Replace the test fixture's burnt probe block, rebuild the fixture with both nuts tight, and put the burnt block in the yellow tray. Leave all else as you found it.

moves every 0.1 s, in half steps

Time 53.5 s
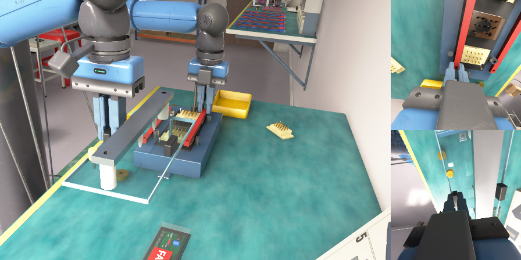C528 R471566370500600500598500478011e399527399 L511590456500600500402500522011e442528497

L514460498
L530478492
L541502489
L534526493
L519542498
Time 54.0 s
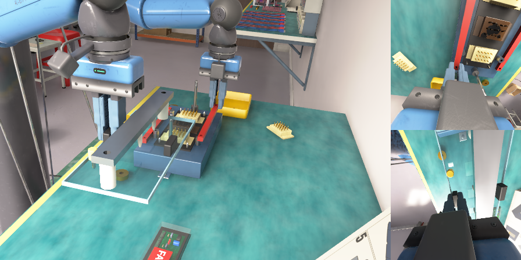C528 R471566370500600500598500478011e399527399 L518585455500600500402500522011e449528493

L506538499
L498524501499500498510
L498512501
L498504501
hold
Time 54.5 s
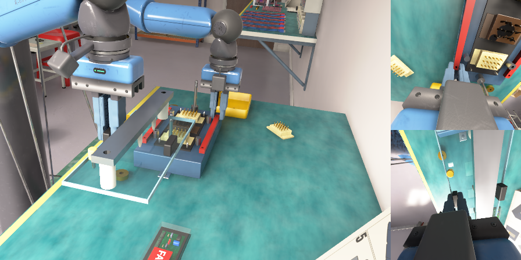C528 R471566370500600500598500478011e399527399 L520593455500600500402500522020e450528493

hold
hold
hold
hold
hold
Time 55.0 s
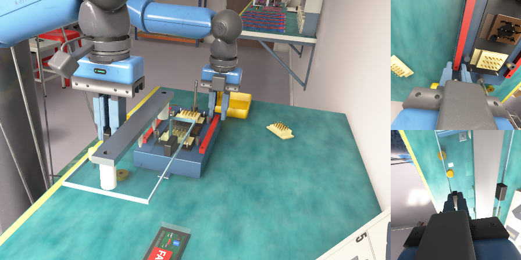C528 R471566370500600500598500478011e399527399 L520593455500600500402500522021e450528493

L489466492500462500500
L477436480500424500527
L459440464500410500500
L444456452498406501500
L436478446498404501500
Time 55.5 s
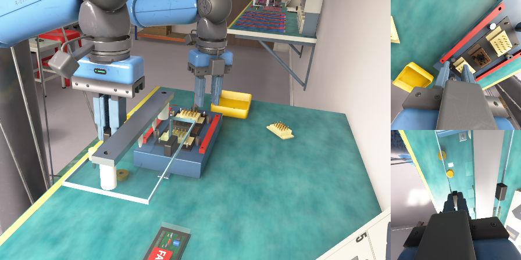C528 R471566370500600500598500478011e399527399 L510580446501600500413500451039e446528494

L436498444499406503500
L443522450499410503500
L458548463498414501500
L474554477500428500500
L487542491500450500500
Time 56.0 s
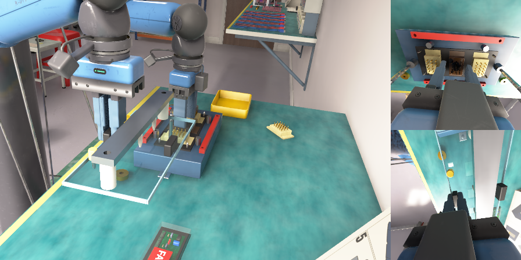C528 R471566370500600500598500478011e399527399 L498589435500600501470501405048e444528494

L496524497498472501460
L498510501498490501460
L500502500500498500460
L500500500500500500500
hold
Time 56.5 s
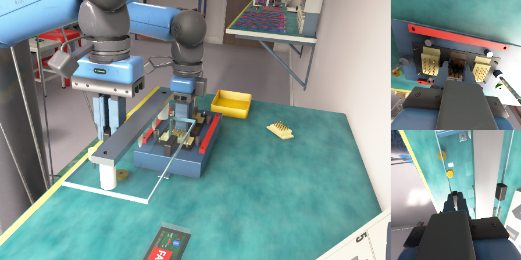C528 R471566370500600500598500478011e399527399 L498592435500600500478500402036e444528494

L500500500500500500464
L500500500500500500500
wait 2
L498486501
L501472502
L514458506
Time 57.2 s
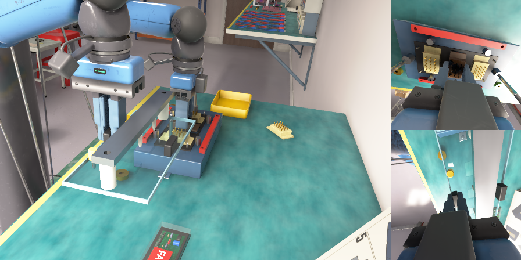C528 R471566370500600500598500478011e399527399 L498589435500600500478500402035e444528494

L532452511
L558466519
L579488526
L588508531
L591518532
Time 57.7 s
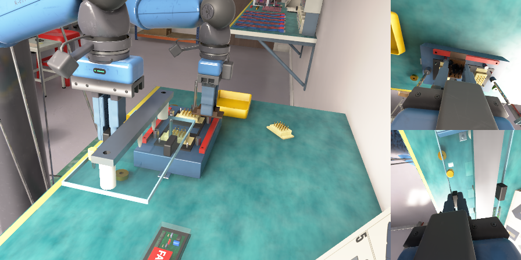C528 R471566370500600500598500478011e399527399 L515583441499600500478500402035e452527489

L588522531
L585524530
L583532529
L577542525
L556552520
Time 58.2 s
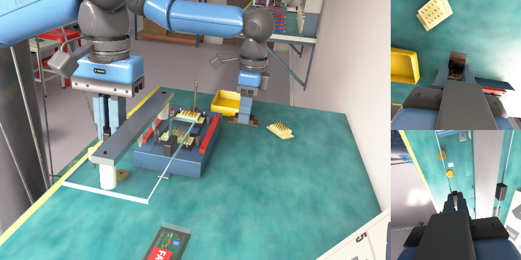C528 R471566370500600500598500478011e399527399 L538592449499600500478500402035e467524484

L533556513
L513544505
L503528501499500498517
L498514501
L498504501
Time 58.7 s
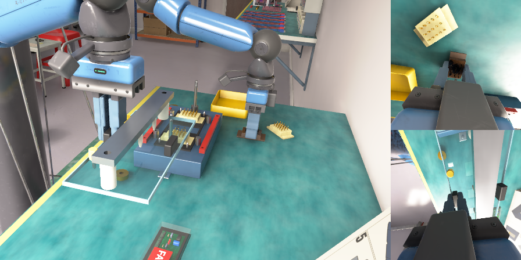C528 R471566370500600500598500478011e399527399 L543602451500600500478500402035e473521483

hold
hold
hold
hold
hold
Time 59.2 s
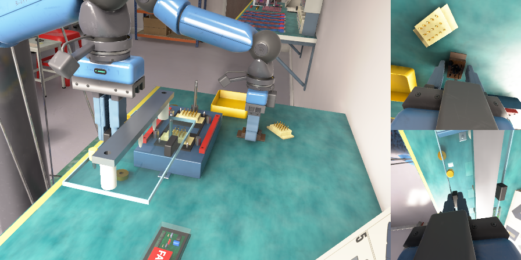C528 R471566370500600500598500478011e399527399 L543602451500600500478500402052e473521483

hold
hold
L512470503500530500500
L529444510500562500506
L557452522500578500500
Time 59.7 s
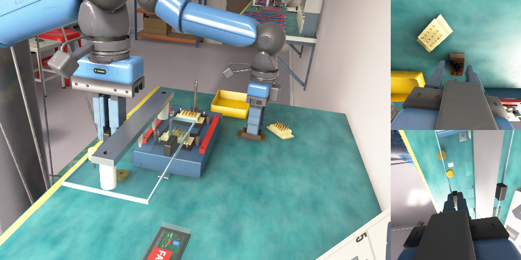C528 R471566370500600500598500478011e399527399 L546596452500600500457500410052e474521483

L580474533502584499500
L585486535502582499500
L574492529500570500500
L544494517500542500500
hold
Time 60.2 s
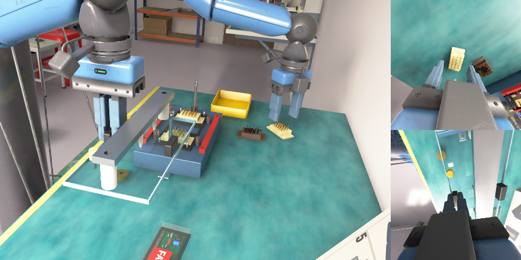C528 R471566370500600500598500478011e399527399 L565592459499600500411499454058e491512482

hold
hold
hold
hold
L500528500
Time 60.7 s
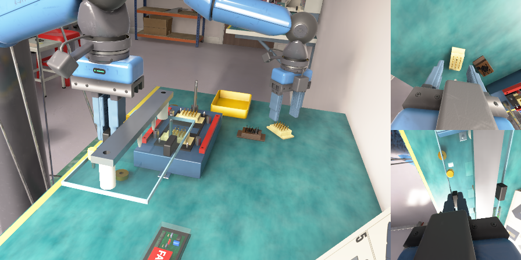C528 R471566370500600500598500478011e399527399 L564592459500600500411500455058e491512482

L498552501
L496548500
L497530499
L498514501
L500502500
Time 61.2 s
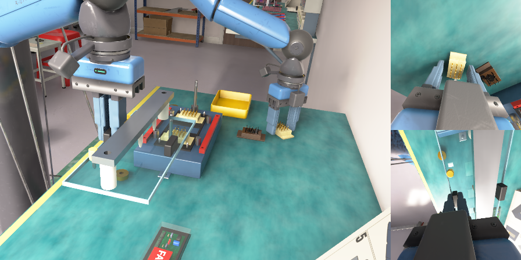C528 R471566370500600500598500478011e399527399 L564602459500600500411500455058e495509481

hold
hold
L500500500500500500460
L498500501500500500460
L498498501500500500460
L498498501500500500460
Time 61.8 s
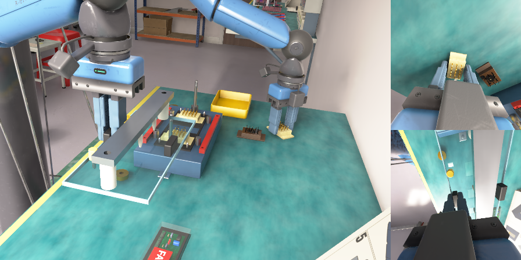C528 R471566370500600500598500478011e399527399 L564602459500600500411500454036e495509481

L500498500500500500464
hold
L500496500
L497484499500496500500
L490468498500490500500
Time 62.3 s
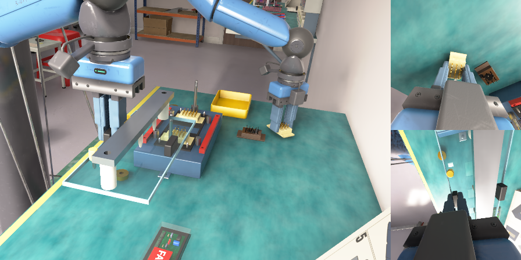C528 R471566370500600500598500478011e399527399 L564600459500600500412500452035e494510481

L468454489500482500500
L442450481500476500500
L423458475500472500500
L413472471500468500500
L409480468500468500500
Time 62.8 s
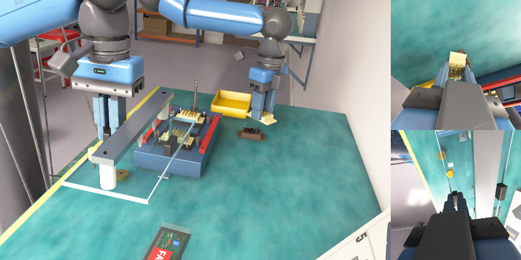C528 R471566370500600500598500478011e399527399 L546589453501600500427501432035e474521484

L408482466499468503500
L408482466499468503500
L407482469500468500500
L407482469500468500500
L407484469498470501500
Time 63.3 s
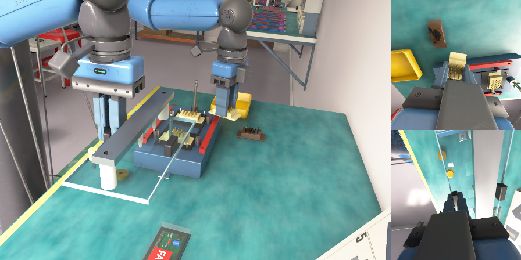C528 R471566370500600500598500478011e399527399 L524584444501600500448501415035e456527488

L408484466499470503500
L411488467499468503500
L420502472498470501500
L431516477500476500500
L457526485500482500500
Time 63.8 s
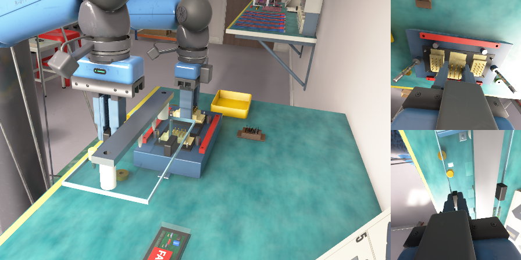C528 R471566370500600500598500478011e399527399 L500585436501600501474501403035e445528493

L480528492498488501500
L495518498498494501500
L498506501
hold
hold
L500504500
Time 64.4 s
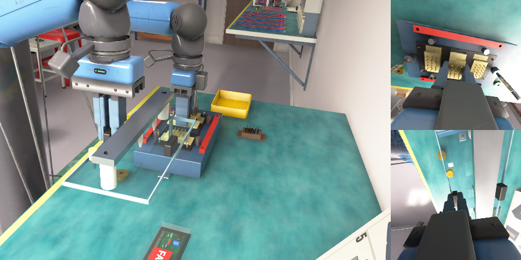C528 R471566370500600500598500478011e399527399 L498588435500600500478500402035e444528494

L498510501
L498512501
L498512501
L500512500
L500512500
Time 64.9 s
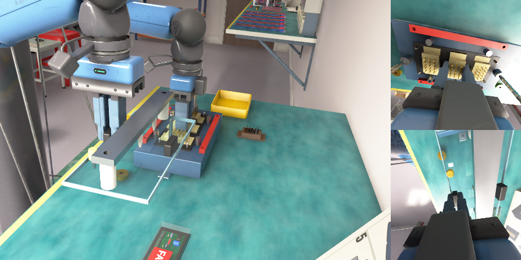C528 R471566370500600500598500478011e399527399 L498591435500600500478500402035e444528494

hold
hold
L500502500500500500513
hold
hold
hold
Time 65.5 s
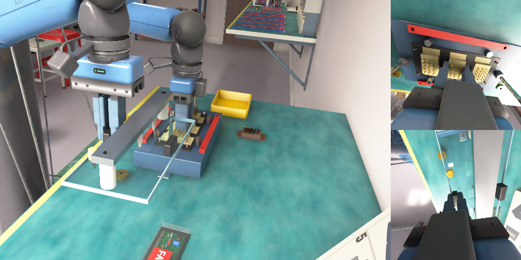C528 R471566370500600500598500478011e399527399 L498592435500600500478500402040e444528494

hold
hold
L499494503500504500500
L502470504500532500500
L506450508500560500473
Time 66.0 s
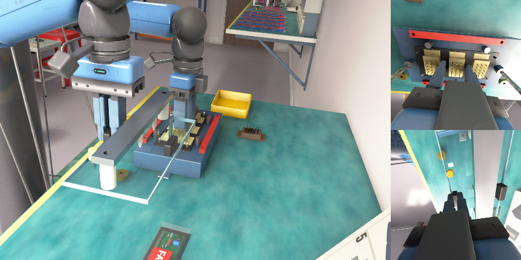C528 R471566370500600500598500478011e399527399 L499588436500600500462500407048e444528494

L520452519500576500500
L533468531500582500500
L545488538500586500500
L550504545502588499500
L554512547502590499500
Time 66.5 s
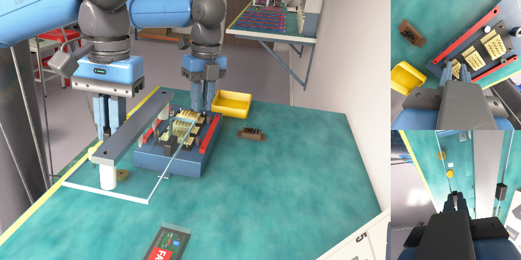C528 R471566370500600500598500478011e399527399 L509584446500600500407500462021e445528494

L554512547502590499500
L549510543502584499500
L541510538500574500500
L525506524499544498500
L509502509501516497500
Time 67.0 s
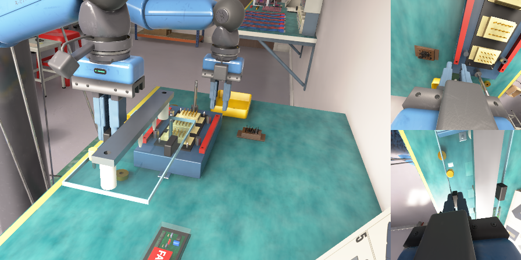C528 R471566370500600500598500478011e399527399 L520586455500600500402500521021e449528493

hold
L497498499500500500500
hold
L498502501
L500516500
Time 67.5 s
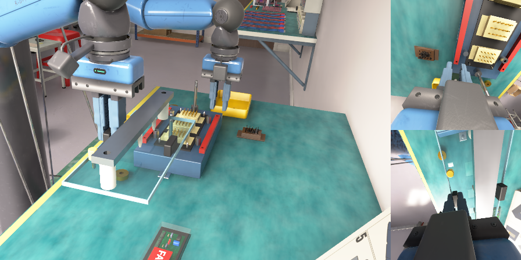C528 R471566370500600500598500478011e399527399 L520586455500600500402500522021e449528493

L500530500
L500530500
L498522501
hold
L498502501
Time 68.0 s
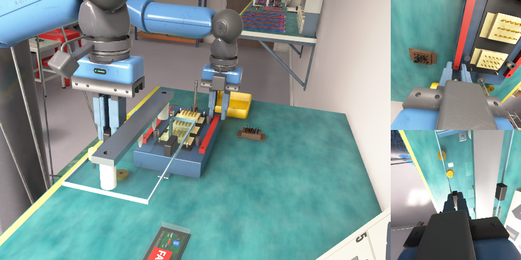C528 R471566370500600500598500478011e399527399 L520593455500600500402500522021e450528493

hold
hold
L500500500500500500479
hold
hold
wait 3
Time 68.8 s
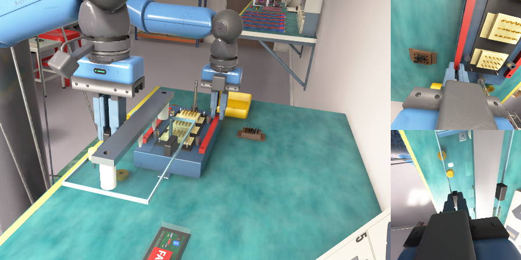C528 R471566370500600500598500478011e399527399 L520593455500600500402500522011e450528493

L498488501
L498472501
L492460502
L482456504
L469474506
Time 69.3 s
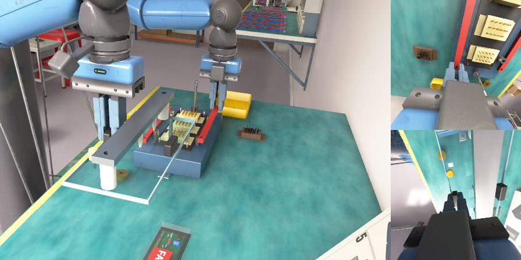C528 R471566370500600500598500478011e399527399 L518585455500600500402500522011e448528494

L458506509
L462522509
L482514504
L496502502
hold
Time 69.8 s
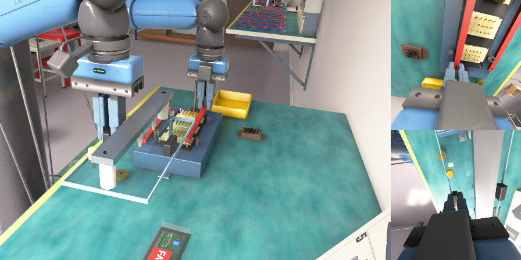C528 R471566370500600500598500478011e399527399 L511587457500600500402500522011e442528497

hold
hold
L498502501
L498506501
L500510500
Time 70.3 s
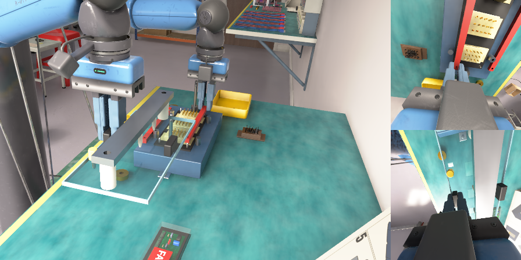C528 R471566370500600500598500478011e399527399 L511588457500600500402500522011e442528497

L500512500
L500514500
L500516500
hold
hold
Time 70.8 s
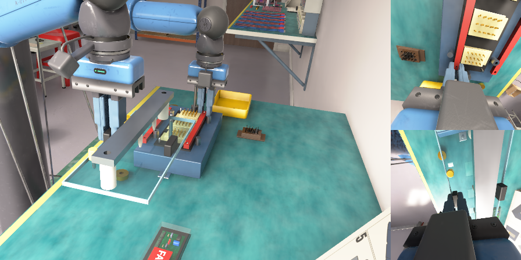C528 R471566370500600500598500478011e399527399 L511591457500600500402500522011e442528497

hold
L498500501500500500510
hold
hold
L500500500
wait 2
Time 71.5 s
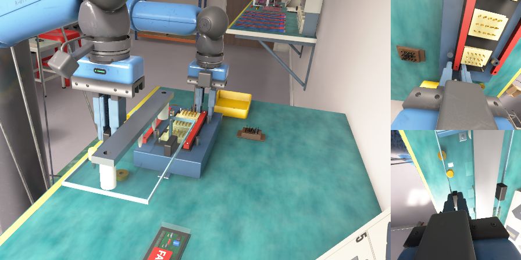C528 R471566370500600500598500478011e399527399 L511592456500600500402500522021e442528497

L499484498
L501454493
L506444480
L510456462
L501474460
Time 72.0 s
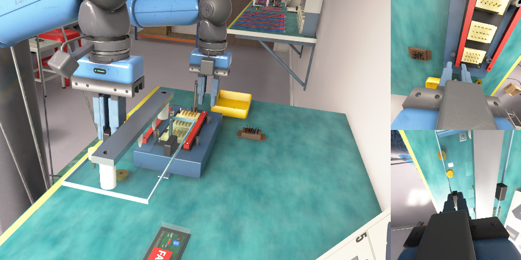C528 R471566370500600500598500478011e399527399 L513582452500600500402500522021e445528495

L481492474
L460504499
L440508527
L426510544
L422510551
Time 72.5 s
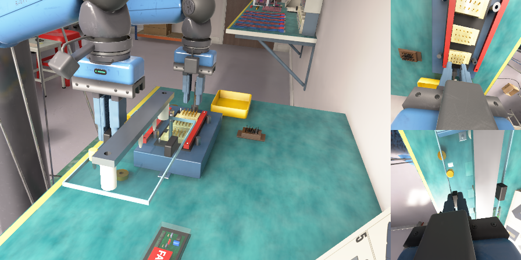C528 R471566370500600500598500478011e399527399 L501582453500600500402500522021e436528501

L429514547
L442518537
L461516525
L483508510
hold
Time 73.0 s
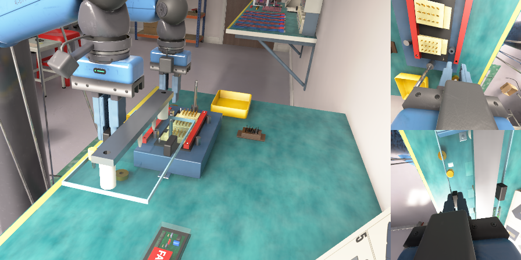C528 R471566370500600500598500478011e399527399 L487586462500600500402500522021e424526511

L500500500
hold
L500508500
L500524500
L499532503
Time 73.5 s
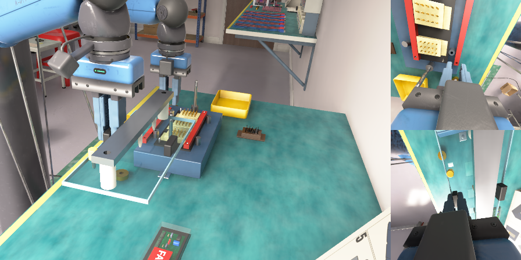C528 R471566370500600500598500478011e399527399 L487587462500600500402500522021e424526510

L501526502
L500516500
hold
hold
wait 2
L498500501500500500479
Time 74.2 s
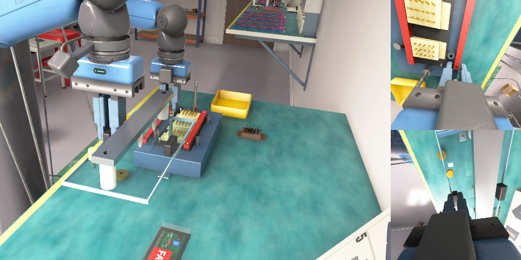C528 R471566370500600500598500478011e399527399 L487592462500600500402500522021e424526510

hold
hold
hold
hold
hold
L500496500
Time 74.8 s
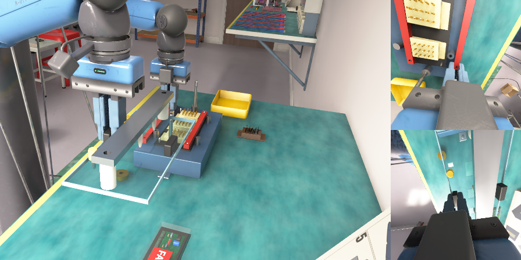C528 R471566370500600500598500478011e399527399 L487593462500600500402500522011e424526510

L500486500
L500472500
L503458501
L506452499
L518468496
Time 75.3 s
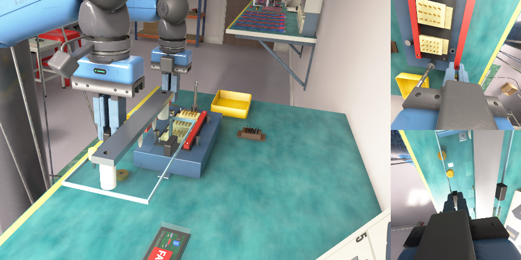C528 R471566370500600500598500478011e399527399 L488586462500600500402500522011e424526510

L528492493
L533516491
L534528493
L522520494
L506506499
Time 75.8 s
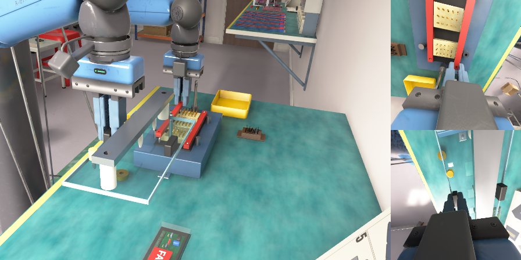C528 R471566370500600500598500478011e399527399 L496587460500600500402500522011e430527505

hold
hold
hold
hold
hold
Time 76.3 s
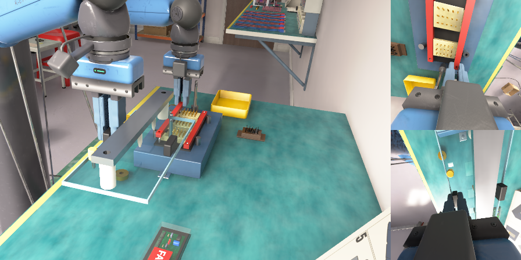C528 R471566370500600500598500478011e399527399 L496587460500600500402500522011e430527505

L500502500
L498504501
L497508499
L497514499
L500516500
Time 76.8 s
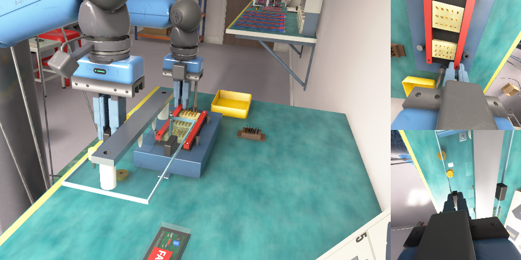C528 R471566370500600500598500478011e399527399 L495589460500600500402500522011e430527505

L500514500
L500508500
hold
hold
R503496512 L500502500500500500510
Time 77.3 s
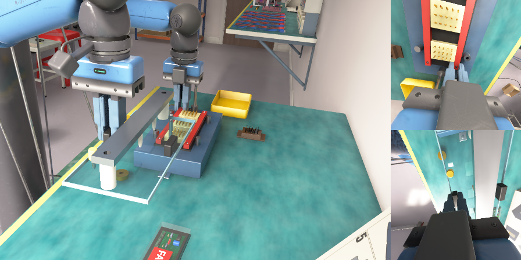C528 R471566370500600500598500478011e399527399 L496591460500600500402500522011e430527505

R505496524 L498496501
R508496536 L494468501
R512496548 L486442502
R514496562 L463450511
R515496573 L444474522500500500527
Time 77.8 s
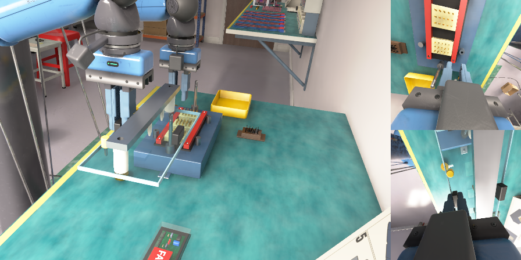C528 R474566381499600500598500478011e397527396 L492583461500600500402500522021e427527508

R518496578 L455502550
R519496582501500497500 L484520577
R519496582 L505530589
R521498581 L516532590
R521498581 L519528582
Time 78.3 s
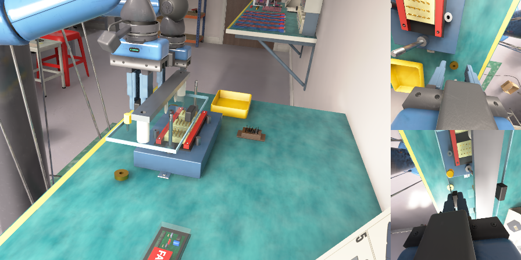C528 R478566403500600499598500478011e402527391 L488587480500600500402500522048e413523508

R519498582 L516524570
R519496582 L509514542
R519496582
R520496579
R518496575
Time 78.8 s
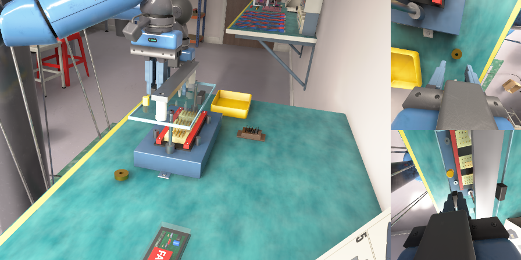C528 R483566425500600499598500478011e413528392 L489591490500600500402500522048e411523502

R516496566
R514498553
R511502537 L500500500
R507504523
R503502510
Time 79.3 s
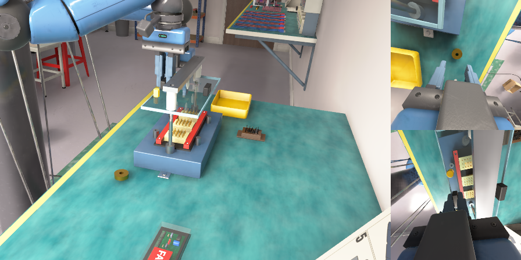C528 R486567438500600500598500478011e421528397 L490591490500600500402500522048e411523502

hold
R500496500
hold
R500498500
R500502500
R500506500
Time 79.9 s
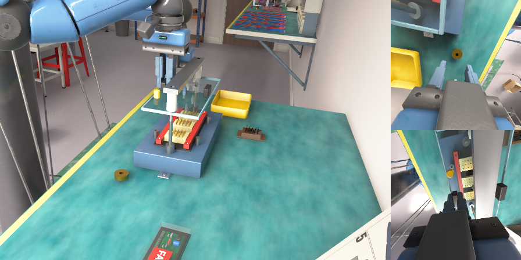C528 R486568438500600500598500478011e421528397 L490591490500600500402500522048e411523502

R500506500
R500506500
hold
hold
hold
R500504500
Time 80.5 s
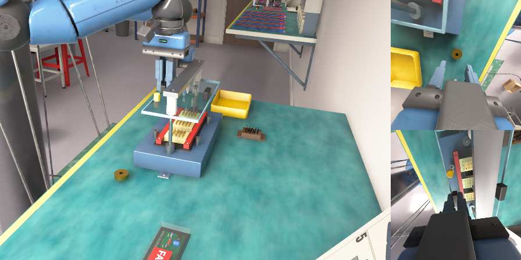C528 R486570438500600500598500478011e420528396 L490591490500600500402500522048e411523502

R500512500
R499516498
R499514498
R500508500
hold
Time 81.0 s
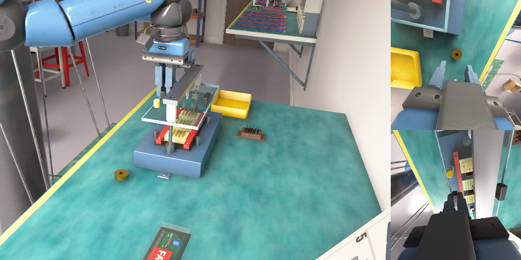C528 R486573438501600501598500478011e419528396 L490591490500600500402500522048e411523502

hold
hold
R499492498
R499486498
R500488500
hold
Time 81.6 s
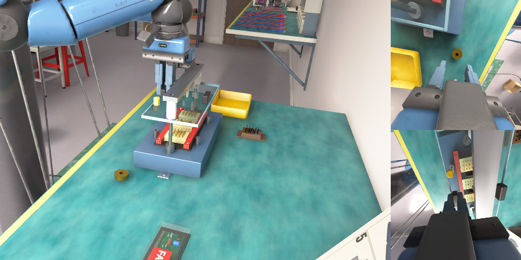C528 R486572438500600500598500478011e420528396 L490591490500600500402500522048e411523502

hold
hold
R500496500
hold
R500504500
R500510500
